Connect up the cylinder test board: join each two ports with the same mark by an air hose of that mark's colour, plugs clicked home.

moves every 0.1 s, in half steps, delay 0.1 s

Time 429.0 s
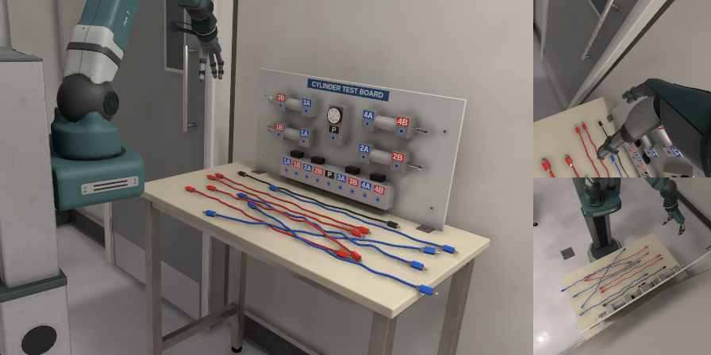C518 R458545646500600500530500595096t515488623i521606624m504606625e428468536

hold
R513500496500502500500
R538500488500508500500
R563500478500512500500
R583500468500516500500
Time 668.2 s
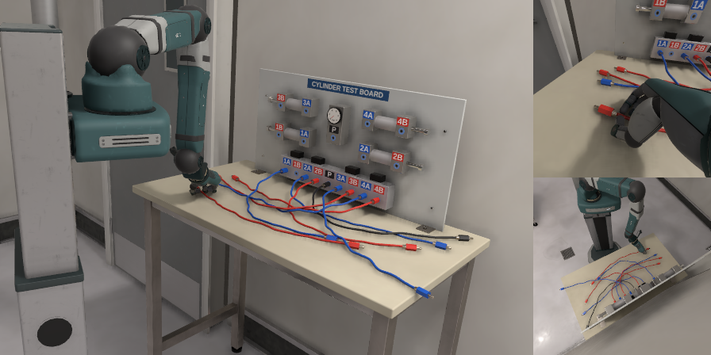C518 R456634622465581547581500559000t518535606i518557608m506543574e453505580

Rt500503500i501495499
Rt500497500i501495499
Ri501494499
Ri500494498
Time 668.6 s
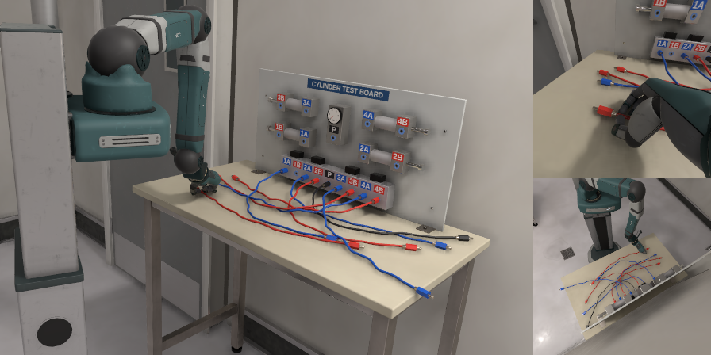C518 R456634622465581547581500559000t518535607i519553609m506543574e453505580

Rt500501500i500499499
Rt501512495i502491493m500500499
Rt502520489i504484487m500500497
R500496500t503525483i505478480
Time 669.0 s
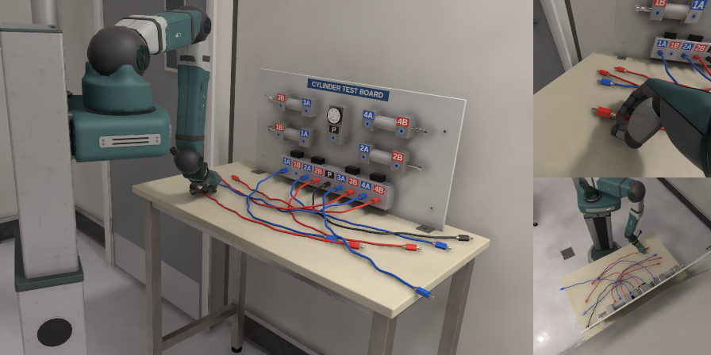C518 R456634622465581547581500559000t518535606i519551608m506544573e453505580

R498476501t503525483m500500497
R490454506500498502500i505478481m500500497
R465446518499496506500m500500497
R439450530497494512500i505478481m500500497
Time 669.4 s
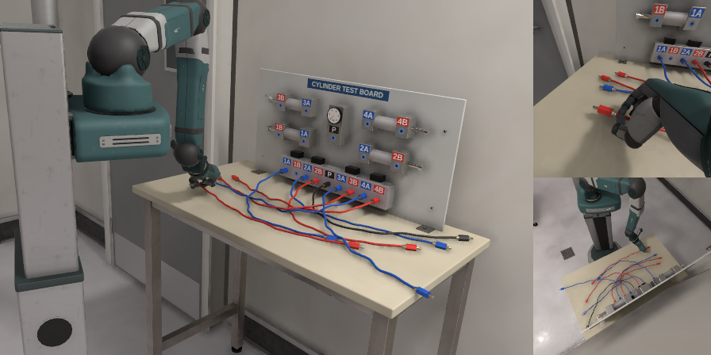C518 R455629622465581547580500559000t518536606i520551608m506544570e453501579

R419464543496494516500m500500497
R409480549496492517500m500500497
R403492550496492517500m500500497
R402496552496494517500m500500497
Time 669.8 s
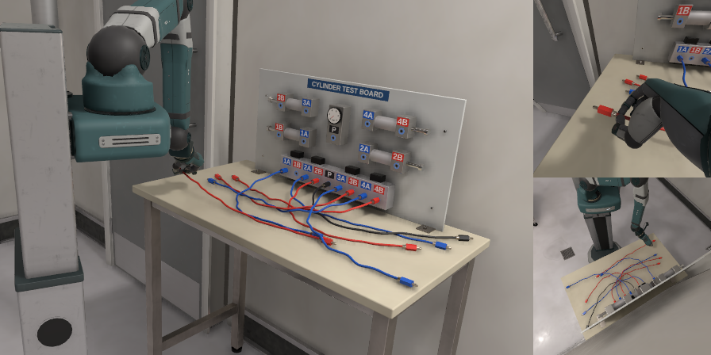C518 R437622631453578542576511563000t518536606i519551608m506544566e442492579

R406496555493498521500m500501498
R417492558490504522500t503525483m500501498
R456486553490514522500
R500482541488524522500
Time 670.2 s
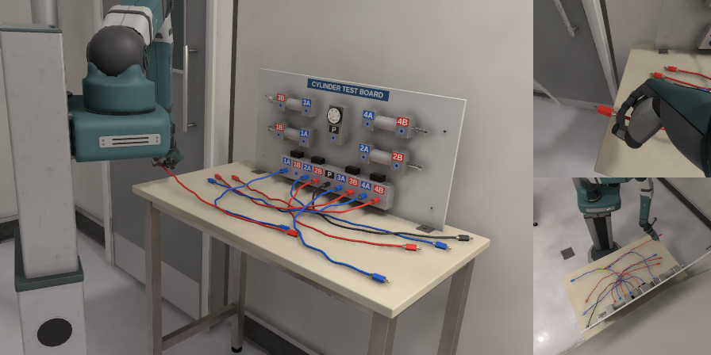C518 R420621641444573539574524563000t518536606i519551608m506545563e430492580

R543480527491530520500
R570478518492532516500
R588476510494534515500
R597476506494536515500
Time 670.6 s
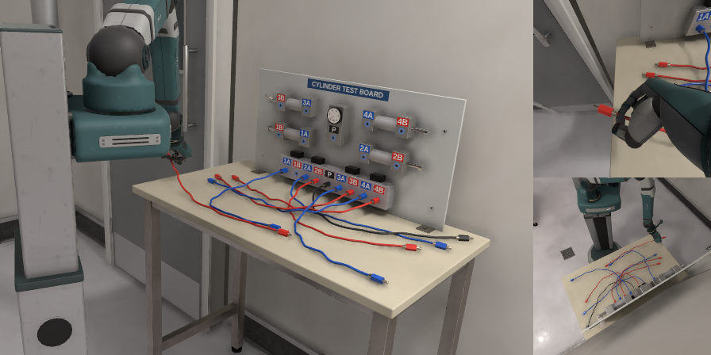C518 R426617648442568545580539545000t518537606i519551608m506545563e433489579

R601480501495536513500
R599482500495534513500
R598488494495534513500
R598494488495536513500
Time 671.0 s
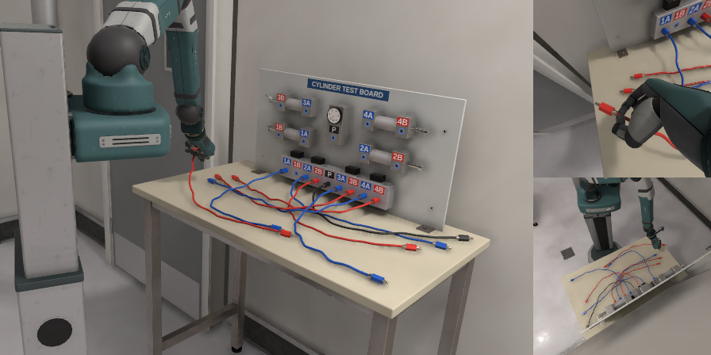C518 R448612650449564558584550519000t518537606i519551608m506545563e443485576

R598500481497536514500
R597504475497536514500t503523485i505478482
R597510469497536512500t502519488i504481486m500501499
R594516464497534512500t502515491i504484489m500501498
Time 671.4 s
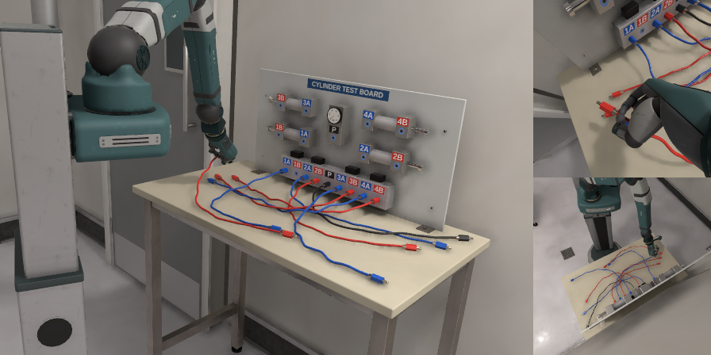C518 R469612646460561568581559496000t518537606i519551608m506545562e452485574

R590520461497536512500t502512493i503487491
R589522457497536512500m500499500
R590522455497536512500t501513493m500500501
R591522457499536512500t501515491i503486489
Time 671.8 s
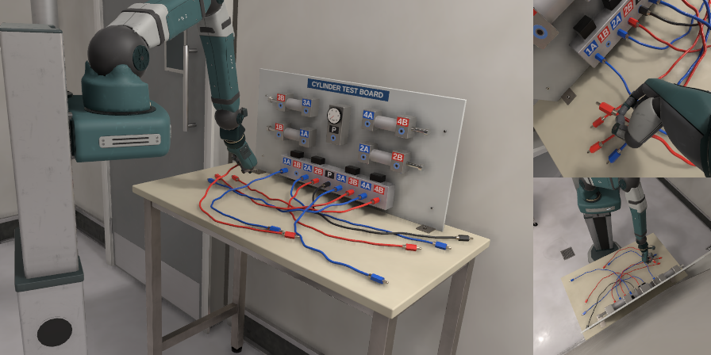C518 R487616638473559576571565475000t518536607i519551608m506545561e462487571

R594522464499536512500t502516490i504484488m500500501
R596522471499536512500t502518489i504483487
R596518487499530510500t502520488i504481485
R588516502500524506500t503522486i505480483
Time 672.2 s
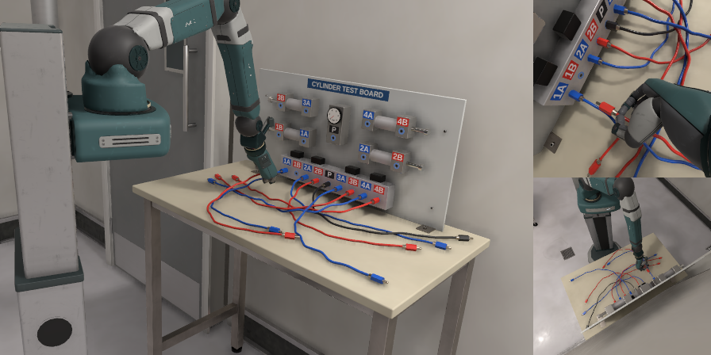C518 R505620633486558580558570459000t518536606i519551608m506545562e472491568

R570508518499514504500t503524483i505478480
R547502524500506502500t504525482i506477479
R525500515500502500500t503523484i505478481
R509498504t502520488i504481485m500500499
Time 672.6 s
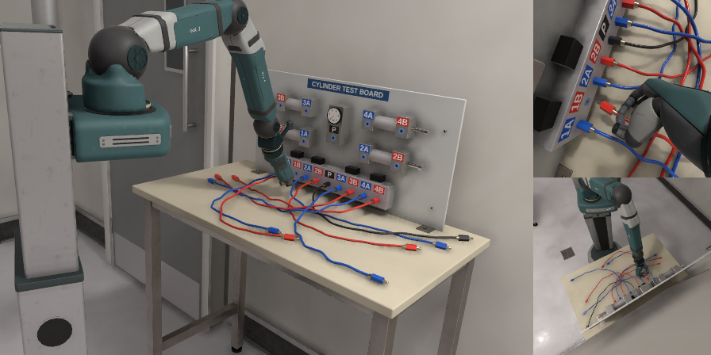C518 R520622636494558581550572452000t518537606i519551608m506545562e478498567

Rt502516490i504484488m500501498
Rt501512493i502487491m500501499
Ri503487491
Rm500499501
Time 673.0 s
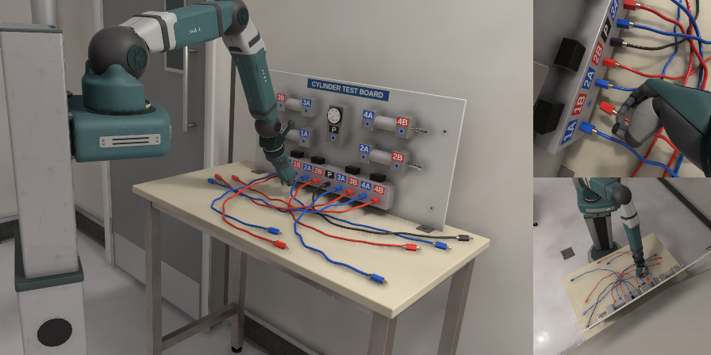C518 R521622636494558581550572452000t518536607i519551609m506546561e478498567

Rt501513493
R502500500501496496500m500499501
R503502503502488490500t501514492i503486490m500500501
R505504505503484488500
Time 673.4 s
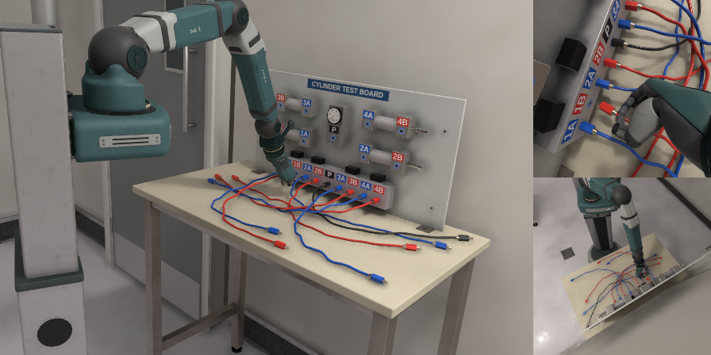C518 R521622637493558582553571454000t518536607i519551609m506545562e478499567

R507502506501484486500t501515491i503486489
R507502506501488490500i503485489
R504502507t502517489i504484487
R504502509500498498500t502519488i504482485
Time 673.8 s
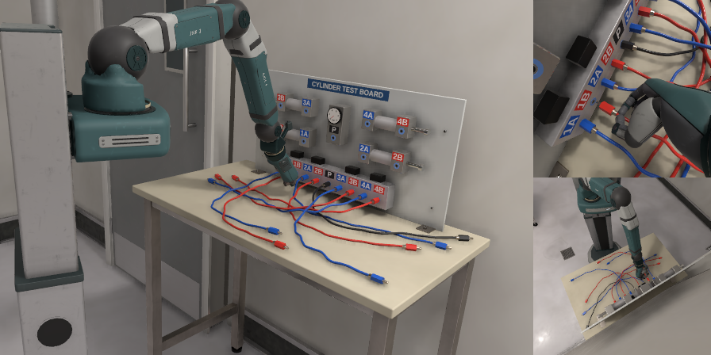C518 R522623637490557581562567460000t518536607i519551609m506545562e479500567

R504504509t503522486i505480483
R504504509t503524484i505478481
R506504510t504525482i506477479
R505500512
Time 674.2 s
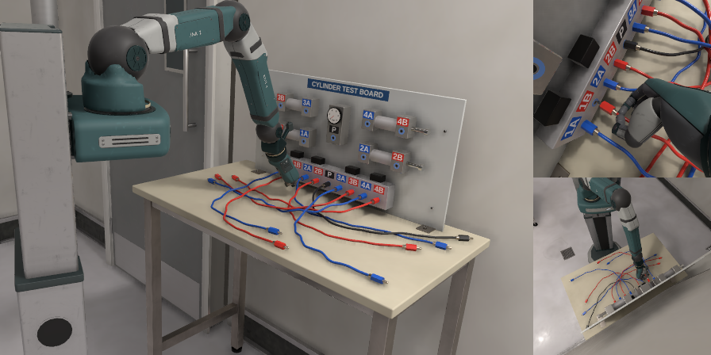C518 R523624638490557581563567460000t518537606i519551608m506545562e479502567

R505498512
R505496514
Ri506477480
hold
